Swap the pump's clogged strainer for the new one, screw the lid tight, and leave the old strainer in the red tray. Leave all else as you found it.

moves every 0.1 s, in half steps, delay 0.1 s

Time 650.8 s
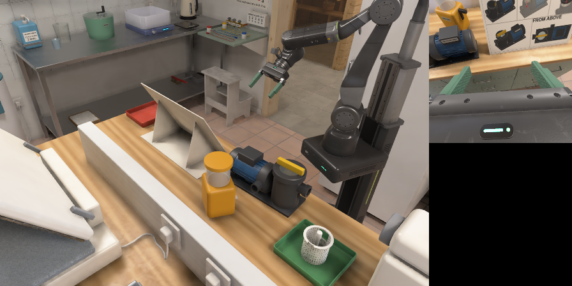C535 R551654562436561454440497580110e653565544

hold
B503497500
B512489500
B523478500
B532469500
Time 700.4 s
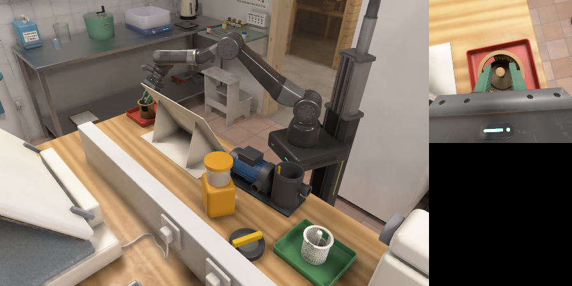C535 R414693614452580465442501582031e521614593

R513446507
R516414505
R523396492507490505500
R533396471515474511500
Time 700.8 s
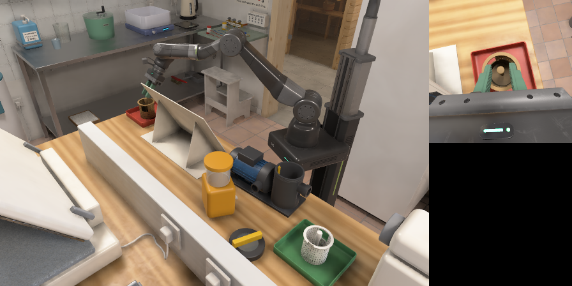C535 R417679615451580465441500581031e527606592

R548414449522460516500
R556440435526452520500
R564464428530446521500
R566480428530444523500
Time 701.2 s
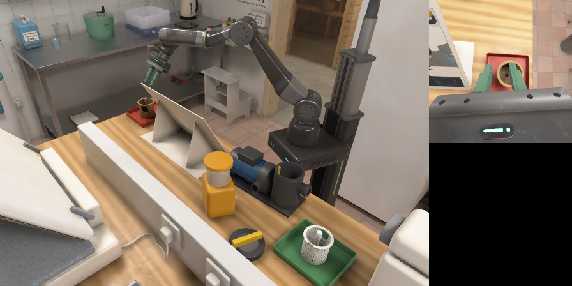C535 R427663603452580464421478557031e539591584

R564488428530444523500
R564494428530444523500
R565496426530444525500
R566496428528446526500
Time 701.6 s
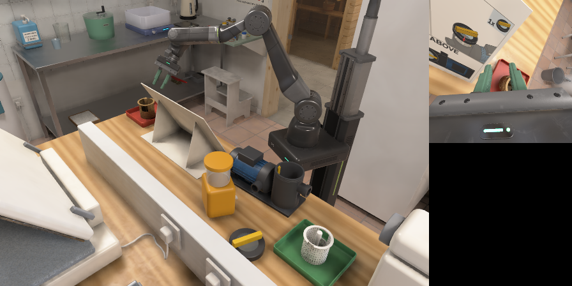C535 R440662587453580463412454512031e552580576

R566496428528446524500
R564498428530444523500
R564496428530444525500
R566496428528444526500
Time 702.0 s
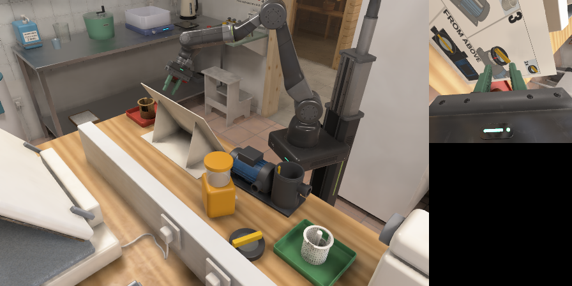C535 R452661573453580461424442471031e561575571

R566496428528444526500
R564498428528446526500
R564498428528446526500
R566496428528444526500
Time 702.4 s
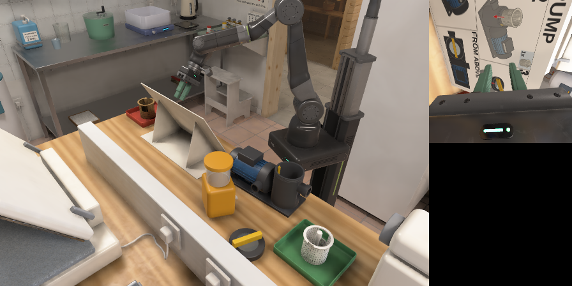C535 R468661555454579460462441429031e577569564

R566496428529444528500
R564498428529446528500
R564498428529446528500
R564498428527446528500
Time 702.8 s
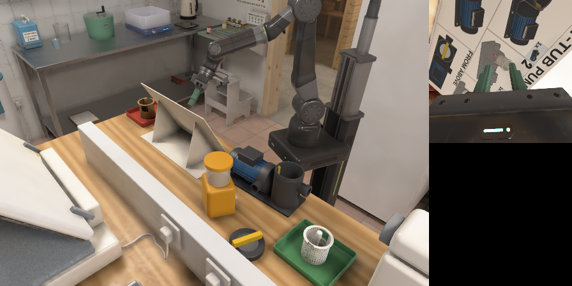C535 R481661539455579458507457410031e590566561

R564498428527446528500
R564498428529446528500
R564496428529446528500
R564496430527444528500
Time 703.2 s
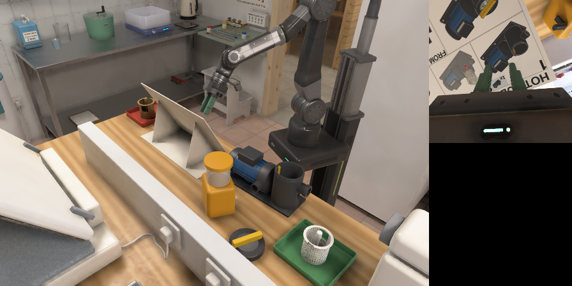C535 R493660525455579457546479414031e598565561

R562498430527444528500
R562500428527446528500
R564498428525446530500
R564498430525446530500
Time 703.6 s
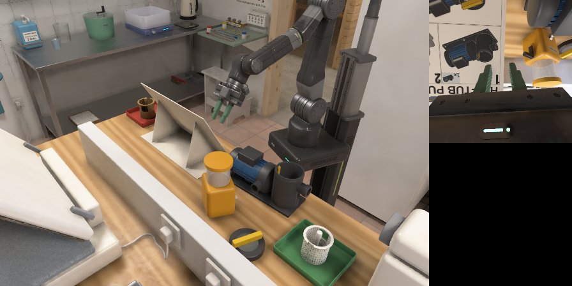C535 R509660507457578455582513444031e607564564

R562498430527446530500
R562498428527446530500
R562498428525446530500
R562498428525446530500
